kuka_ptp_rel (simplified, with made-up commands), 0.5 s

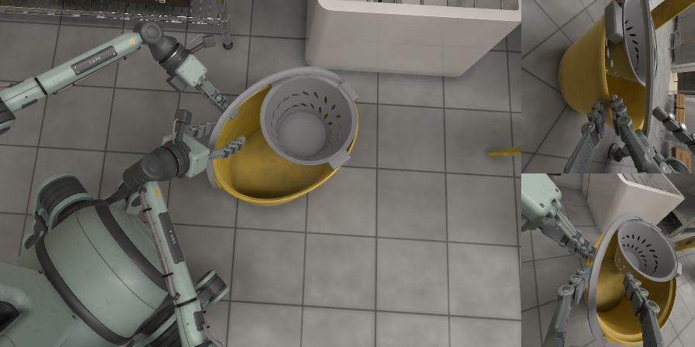R joints 25 9 -70 92 -16 -75 55, 538 70 318, 71 4 -70, 24 -95 20, 61. L joints 21 20 -17 62 -104 69 1, 589 126 266, 18 -75 -64, 10 -63 77, 10. Torso joints 46. Camera 417 -184 1209, 13 15 -98, 75 -66 0

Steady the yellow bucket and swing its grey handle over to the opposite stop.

R: PTP_REL {A1 0.09, A2 0.07, A3 -0.04, A4 -0.05, A5 0.07, A6 0.08, A7 0.06}
L: PTP_REL {A1 0.00, A2 0.04, A3 -0.08, A4 0.10, A5 -0.11, A6 -0.05, A7 -0.13}
L: GRIP(47.3)
